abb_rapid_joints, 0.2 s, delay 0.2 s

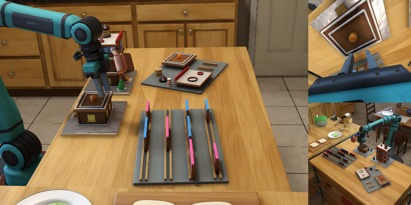R joints 4 -18 115 0 73 -1, 505 -27 978, 17 -1 -98, 5 100 0, 36. Base. Camera 1120 -1228 1597, -30 84 -45, 95 31 -5
MoveAbsJ [3.7,-18.4,115.1,0.4,73.1,-0.9], vmax, fine, tool0;
g_MoveTo 35.9;
Set_base [0.0,0.0,0.0];

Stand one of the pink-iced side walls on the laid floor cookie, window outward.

MoveAbsJ [0.7,-9.0,107.5,-3.1,77.8,40.1], vmax, fine, tool0;
Set_base [-0.1,0.1,0.0];
